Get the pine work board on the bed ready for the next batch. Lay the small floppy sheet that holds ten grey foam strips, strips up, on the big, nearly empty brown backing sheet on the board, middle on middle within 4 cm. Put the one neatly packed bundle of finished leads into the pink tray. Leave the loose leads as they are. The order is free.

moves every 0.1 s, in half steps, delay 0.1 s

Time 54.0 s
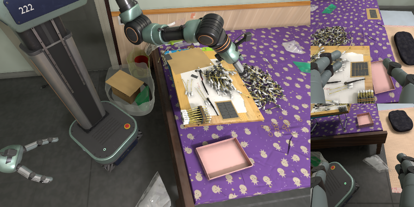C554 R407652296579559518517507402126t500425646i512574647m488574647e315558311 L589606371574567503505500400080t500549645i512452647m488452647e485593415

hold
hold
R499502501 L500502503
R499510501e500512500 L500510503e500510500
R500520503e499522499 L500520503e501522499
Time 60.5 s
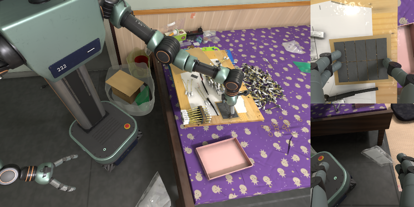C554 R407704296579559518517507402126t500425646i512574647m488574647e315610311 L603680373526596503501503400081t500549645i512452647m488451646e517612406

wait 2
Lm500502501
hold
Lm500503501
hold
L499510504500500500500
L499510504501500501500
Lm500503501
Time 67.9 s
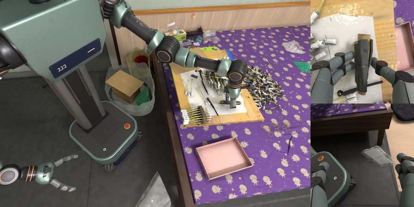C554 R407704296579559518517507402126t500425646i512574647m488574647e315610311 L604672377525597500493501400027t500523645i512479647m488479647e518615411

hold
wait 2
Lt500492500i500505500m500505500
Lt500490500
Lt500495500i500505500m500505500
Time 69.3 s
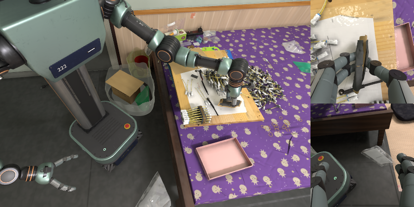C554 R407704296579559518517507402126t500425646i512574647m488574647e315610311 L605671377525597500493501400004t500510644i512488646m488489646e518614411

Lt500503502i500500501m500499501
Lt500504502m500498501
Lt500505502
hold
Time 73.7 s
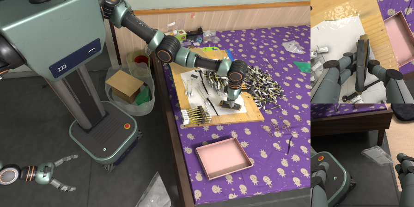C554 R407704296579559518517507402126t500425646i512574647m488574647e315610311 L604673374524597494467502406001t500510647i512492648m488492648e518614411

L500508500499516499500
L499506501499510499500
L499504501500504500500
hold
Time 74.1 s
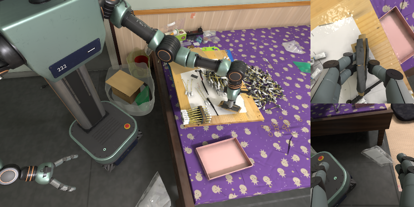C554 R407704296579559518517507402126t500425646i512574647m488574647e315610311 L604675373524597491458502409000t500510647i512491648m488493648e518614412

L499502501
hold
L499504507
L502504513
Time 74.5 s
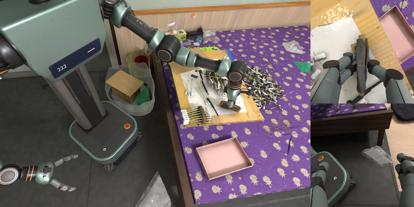C554 R407704296579559518517507402126t500425646i512574647m488574647e315610311 L604675374524597491458502409000t500510647i512491648m488493648e518614412

L502506516
L503506514
L502506513
L500506511
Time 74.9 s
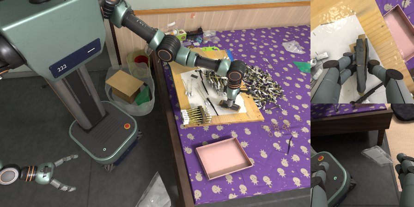C554 R407704296579559518517507402126t500425646i512574647m488574647e315610311 L605676376523597491458502409000t500510647i512491648m488493648e519614413

hold
hold
hold
L499502501504500498500
L499506501511500494500
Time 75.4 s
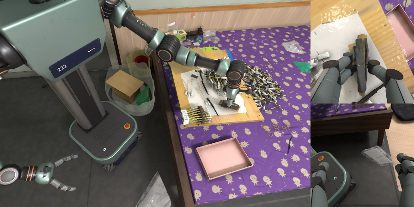C554 R407704296579559518517507402126t500425646i512574647m488574647e315610311 L605677377524597491458502409001t500510647i512491649m488493647e518615413

L499508499517500491500
L499506499518500490500
L500504500514500494500
L500506503
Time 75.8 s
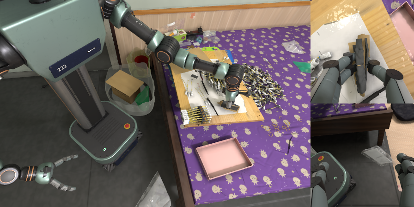C554 R407704296579559518517507402126t500425646i512574647m488574647e315610311 L605678377529596502458515410001t500510647i512491649m488493648e517615409

L500506503
L500506503
L500508503
L499508504
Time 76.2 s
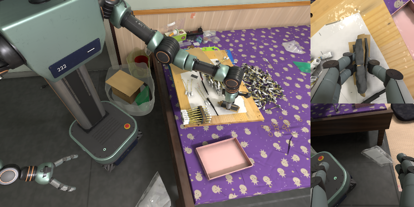C554 R407704296579559518517507402126t500425646i512574647m488574647e315610311 L605678377529596504458516411001t500510647i512491649m488493648e517614409

L499508504
L499508504500500500500
hold
hold
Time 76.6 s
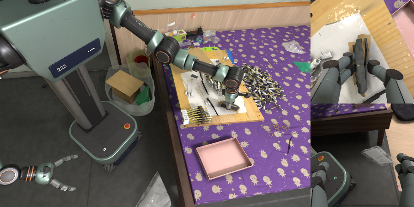C554 R407704296579559518517507402126t500425646i512574647m488574647e315610311 L605679377530595504458517411001t500510647i512491649m488493647e517615409

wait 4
L500508503
L500512503501500499500
L499514504
L497516503
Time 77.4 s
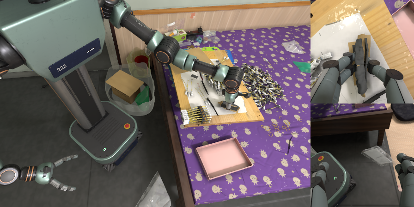C554 R407704296579559518517507402126t500425646i512574647m488574647e315610311 L605679377531595505459518411001t500509647i512491649m488493647e517615409

L499516504501500501500
L499516504
L499518504
hold
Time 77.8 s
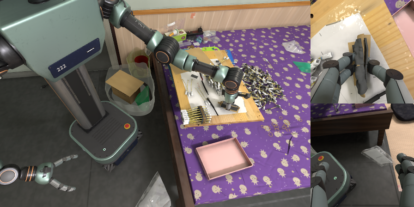C554 R407704296579559518517507402126t500425646i512574647m488574647e315610311 L605679377531595506459519411001t500509647i512491649m488493647e517614408

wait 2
Lt500494498m500505499
L499518507494500503500t500498498i500503498m500501499
L500518508492500506500t500505499i500496498m500494500
L500516511492500506500t500509499i500492498m500490500
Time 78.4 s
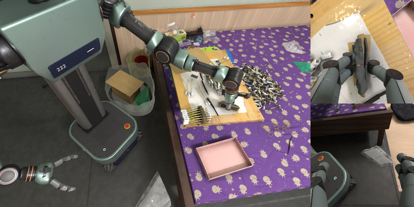C554 R407704296579559518517507402126t500425646i512574647m488574647e315610311 L606679377530595504459517410001t500510646i512490648m488493646e517614409

L500516511492500506500t500510500i500491499m500488501
L500512511t500510501m500488501
L499512510494500503500t500511501i500497500m500490501
Lt500510502
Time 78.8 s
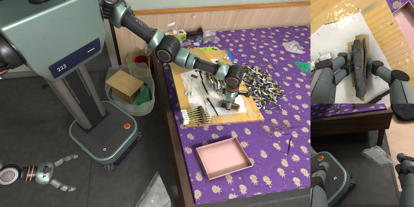C554 R407704296579559518517507402126t500425646i512574647m488574647e315610311 L606680378528596500458512410014t500514644i512482647m488484646e518614411

L497510506t500510502m500495501
Lt500506502i500502500m500496501
Lt500497500i500506498m500504500
Lt500489497i500511496m500510497
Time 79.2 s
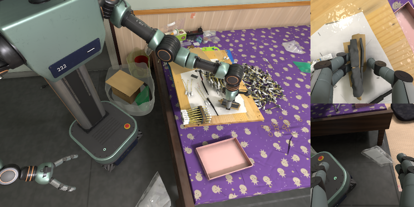C554 R407704296579559518517507402126t500425646i512574647m488574647e315610311 L606680379527596498458510410020t500518643i512482647m488480646e518614412

Lt500483493i500515494m500515495
Lt500488495i500511496m500510497
L497506503499500501500t500511505i500491503m500493504
L499498501500500500500t500514506i500488504m500492505
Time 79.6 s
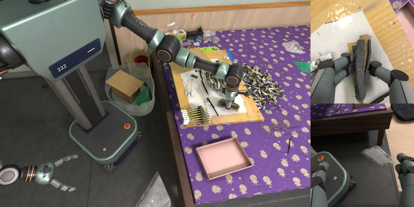C554 R407704296579559518517507402126t500425646i512574647m488574647e315610311 L606680379527596498458510410002t500509641i512491643m488488643e518614412

L499498501499500501500t500515506i500487504m500491505
L499500501494500503500t500512504i500496501m500492504
L496496504490500504500t500510503m500494502
L494490506490500504500
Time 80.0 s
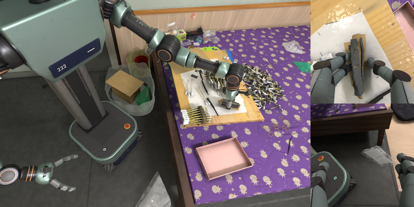C554 R407704296579559518517507402126t500425646i512574647m488574647e315610311 L606679379526596497458509410021t500519646i512480647m488481647e519614412

L493484507490500504500i500502500
L492480506490500504500t500496499m500499501
L492484506493500504500t500494498i500501500m500501500
Lt500494498m500503499
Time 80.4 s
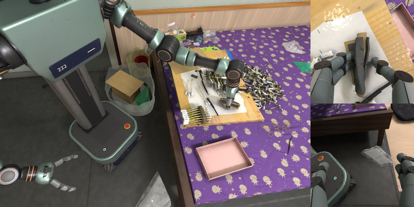C554 R407704296579559518517507402126t500425646i512574647m488574647e315610311 L605677379523597491458501409029t500525648i512482647m488478648e518617416

L499496501m500504498
hold
hold
hold
hold
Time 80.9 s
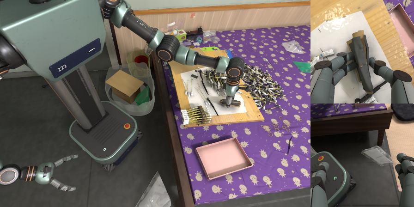C554 R407704296579559518517507402126t500425646i512574647m488574647e315610311 L605676380522597489458500409021t500520646i512482647m488482647e518617417

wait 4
Lt500495500i500506500m500505500
hold
Lt500495500i500506500m500505500
Lt500495500i500506500m500505500
Lt500495500i500506500m500505500
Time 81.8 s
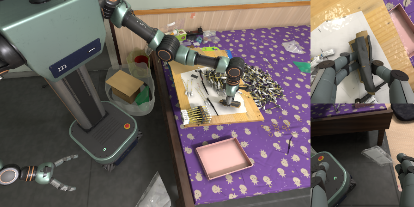C554 R407704296579559518517507402126t500425646i512574647m488574647e315610311 L605676380522597489458500409010t500514646i512488647m488486647e518617417

Lt500495500i500506500m500506500
Lt500495500i500506500m500506500
Lt500494499i500507499m500506499
L499494501t500493499i500508499m500507499
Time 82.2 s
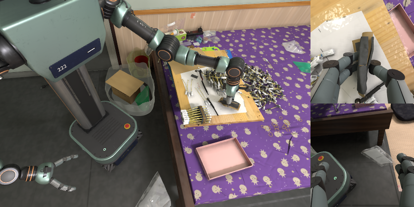C554 R407704296579559518517507402126t500425646i512574647m488574647e315610311 L605676380522597489458500409002t500510646i512492648m488491648e518617417

L499486501t500498499m500508499
L499478501i500504498
L497474503t500493497i500507497m500505497
L499470501t500489496i500508496m500505496
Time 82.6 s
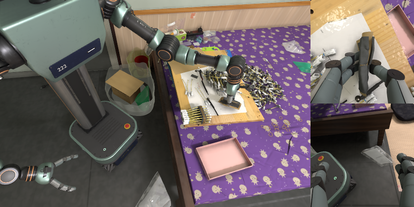C554 R407704296579559518517507402126t500425646i512574647m488574647e315610311 L605672380522597489458500409001t500512647i512494648m488494648e518617417

L499470501m500505497
L499474501
hold
L499496501
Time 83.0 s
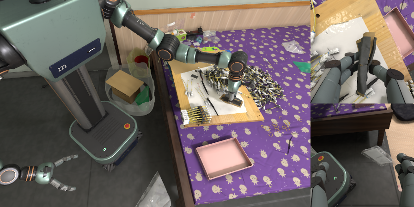C554 R407704296579559518517507402126t500425646i512574647m488574647e315610311 L604668380522597489458500409000t500510647i512494648m488492648e518617417

hold
hold
R499496501 L499494501
R499486501e500488500 L499484501e500488500
R499472501e501474501 L499472501e500472500
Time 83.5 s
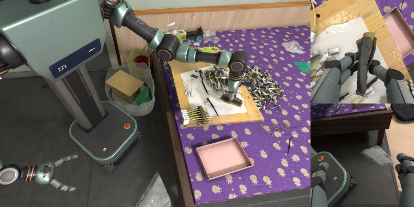C554 R407704296579559518517507402126t500425646i512574647m488574647e314610311 L604667380522597489458500409000t500510647i512494648m488492648e518617417

R499458501e500460500 L499458501e500460500
R499448501e498446490 L499448501e500456500
R499446501e498446487 L499448501e501456501
R500448500e500448492 L500450503e500454500
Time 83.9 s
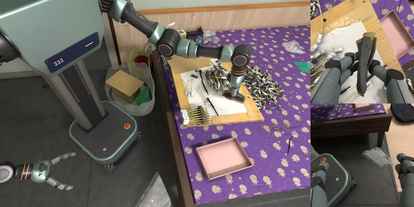C554 R407693296579559518517507402126t500425646i512574647m488574647e314599309 L604657380522597489458500409000t500510647i512494648m488492648e519608417

R500454500e501456499 L499454501e500454500
R499456501e500458500 L499454501e500456500
R499458501e500462503 L499458501e500458500
R499460501e500462503 L499460501e500458500
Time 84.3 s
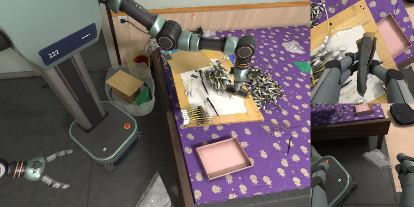C554 R407684296579559518517507402126t500425646i512574647m488574647e314589309 L604648380522597489458500409000t500510647i512494648m488492648e519599417

R499458501e501462501 L499460501e500458500
R499456501e500458500 L499456501e500456500
R499456501e500460500 L499456501e500456500
R499456499e500458500 L499456501e500456500
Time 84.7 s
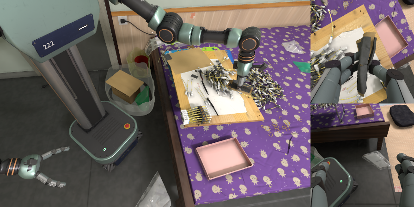C554 R407677296579559518517507402126t500425646i512574647m488574647e314583309 L604641380522597489458500409000t500510647i512494648m488492648e519592417

R499458499e500462503 L499458501e500456500
R499466501e502472513 L499466501e499458499
R499478501e502486516 L499478501e499468499
hold
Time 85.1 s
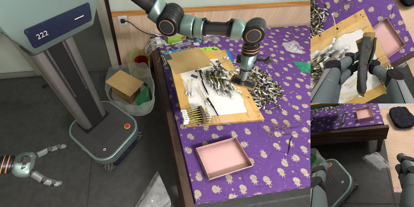C554 R407669296579559518517507402126t500425646i512574647m488574647e315575311 L604633380522597489458500409000t500510647i512494648m488492648e518582417

hold
hold
hold
hold
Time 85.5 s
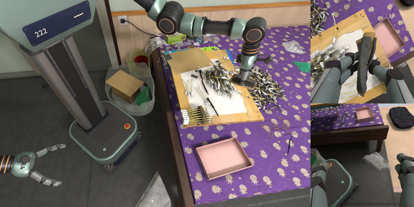C554 R407669296579559518517507402126t500425646i512574647m488574647e315575311 L604633379522597489458500409000t500510647i512494648m488492648e518582417

R511494505508506500500t500507500i500493500m500493500 L493498496500508500500
R526492508517510500500t500512500i500488500m500488500 L486500489500518500500
R538490509524516498500t500511500i500489500m500489500 L476502482500528500500
R544488512528518499500t500509499i500490499m500490499 L471502478500532500500
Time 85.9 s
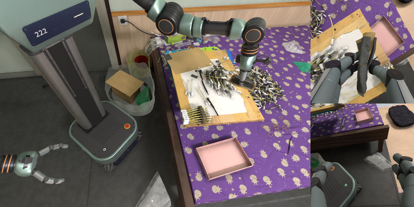C554 R411668297580557518510517402109t500436646i512563647m488563647e315578313 L602633377521597487448500414000t500510647i512494648m488492648e517583417

R548486513534520499500t500507500i500489500m500489500 L470502477501536501500
R550486512534520499500t500506500i500489500m500489500 L471502475500536503500
R548488510534520499500t500506500i500488500m500488500 L471502475500536503500
R548488510534518499500t500507500i500489500m500489500 L473502477501534501500
